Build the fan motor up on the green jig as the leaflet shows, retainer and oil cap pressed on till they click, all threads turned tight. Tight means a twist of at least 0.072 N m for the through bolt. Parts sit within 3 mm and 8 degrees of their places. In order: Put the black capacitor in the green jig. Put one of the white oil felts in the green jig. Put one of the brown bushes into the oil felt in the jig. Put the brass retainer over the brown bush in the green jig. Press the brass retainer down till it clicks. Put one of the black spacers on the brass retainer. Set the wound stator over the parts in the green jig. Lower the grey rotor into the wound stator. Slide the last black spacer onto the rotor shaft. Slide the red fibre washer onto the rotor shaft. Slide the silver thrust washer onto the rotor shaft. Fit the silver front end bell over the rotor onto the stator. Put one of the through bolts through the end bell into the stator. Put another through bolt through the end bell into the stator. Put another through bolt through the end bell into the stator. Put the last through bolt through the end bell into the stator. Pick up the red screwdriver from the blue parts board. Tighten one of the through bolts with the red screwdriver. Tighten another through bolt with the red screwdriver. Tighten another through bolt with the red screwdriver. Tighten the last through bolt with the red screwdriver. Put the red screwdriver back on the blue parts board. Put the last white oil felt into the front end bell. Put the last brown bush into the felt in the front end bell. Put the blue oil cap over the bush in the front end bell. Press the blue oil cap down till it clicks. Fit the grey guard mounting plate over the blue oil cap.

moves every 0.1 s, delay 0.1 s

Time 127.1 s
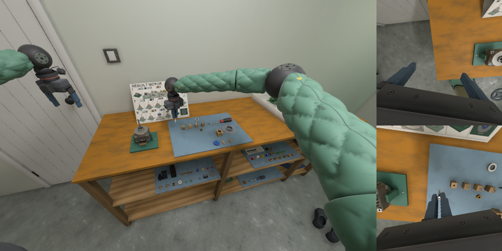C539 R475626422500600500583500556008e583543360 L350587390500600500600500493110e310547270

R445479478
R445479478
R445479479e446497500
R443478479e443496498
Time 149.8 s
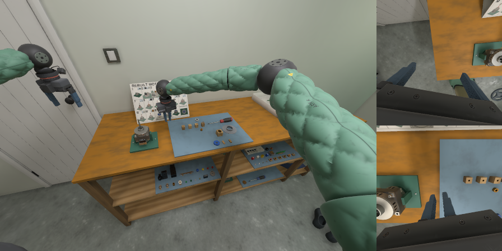C539 R470628417500600500589500546017e578541361 L350586390500600500600500493110e311546270

R563500520500502500500e535504494
R565500520e535506493
R565500519500502500500
R566501520500502499500
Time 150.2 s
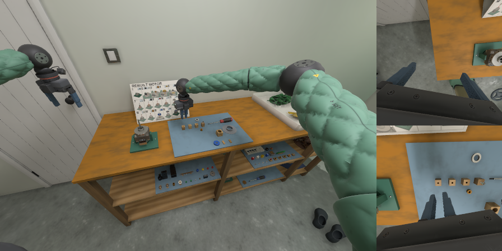C539 R496629426499600500590501544017e597540357 L350587390500600500600500493110e311546270

R564503519500502499500
R559513518500502500500
R551522515e515518497
R532526509
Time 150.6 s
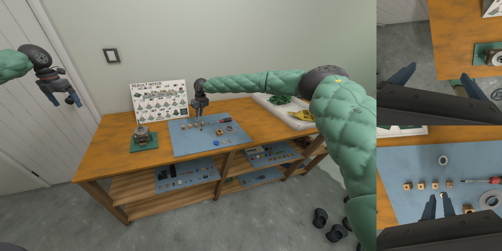C539 R521633434499600500591501541017e612543352 L350586390500600500600500493110e310547270

R516522504
R504513500
hold
hold
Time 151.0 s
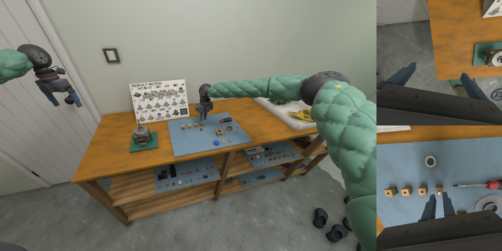C539 R527641436500600500591501541017e615548351 L349586390500600500600500493110e310547270

hold
R501504499
R501510499
R501512499
